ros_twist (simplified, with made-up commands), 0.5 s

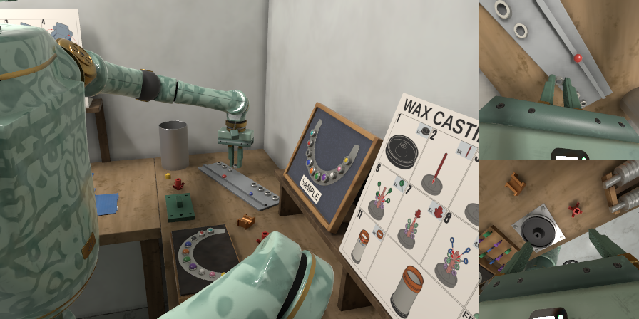R 456 -341 962, 0 0 -100, -8 -100 0, 110. L 424 600 870, -1 -1 -100, -96 28 0, 17. Base. Camera 417 -593 1394, 2 92 -39, 100 -1 1

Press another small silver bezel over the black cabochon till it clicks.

right_twist: {linear: {x: 0.000, y: 0.000, z: 0.000}, angular: {x: 0.00, y: 0.00, z: 0.00}}
right_gripper: {position: 0.110}
left_twist: {linear: {x: -0.020, y: -0.091, z: 0.043}, angular: {x: 0.00, y: 0.00, z: -0.02}}
left_gripper: {position: 0.000}
cmd_vel: {linear: {x: 0.000, y: 0.000}, angular: {z: 0.000}}
